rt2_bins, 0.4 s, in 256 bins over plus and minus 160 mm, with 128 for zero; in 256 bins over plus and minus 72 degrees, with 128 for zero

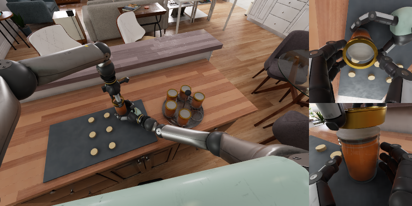R 620 104 52, 70 70 -13, 71 -70 0, 79, tips 0 -49 145, 23 47 147, 0 47 147, -23 47 147. L 629 110 138, 0 0 -100, -95 -31 0, 65, tips 0 41 145, 23 -35 147, 0 -42 147, -23 -35 147. Base. Camera 129 -14 738, 58 -12 -80, -19 -98 0

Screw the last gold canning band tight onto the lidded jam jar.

0 128 128 128 128 128 128 96 128 128 128 128 128 128 128 128 128 128 128 128 126 128 122 128 128 128 154 128 128 128 128 128 128 128 128 128 128 128 128 128 128 128
